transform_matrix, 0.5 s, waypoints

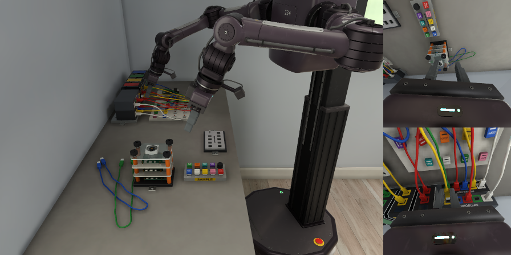R 630 -380 91, 39 -10 -91, 26 96 1, 13. L 555 294 249, 34 -17 -93, 47 88 1, 40. Base. Camera 712 1038 640, -18 -86 -47, -97 22 -3
right matrix: -0.882 0.263 0.391 0.630 0.243 0.965 -0.101 -0.380 -0.403 0.006 -0.915 0.091; gripper: 0.013
left matrix: -0.816 0.471 0.335 0.555 0.438 0.882 -0.173 0.294 -0.377 0.006 -0.926 0.249; gripper: 0.040
base: 0.000 0.000 0.000

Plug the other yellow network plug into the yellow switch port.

right matrix: -0.880 0.263 0.395 0.643 0.238 0.965 -0.111 -0.382 -0.410 -0.004 -0.912 0.093; gripper: 0.000
left matrix: -0.816 0.471 0.335 0.555 0.438 0.882 -0.173 0.293 -0.377 0.006 -0.926 0.249
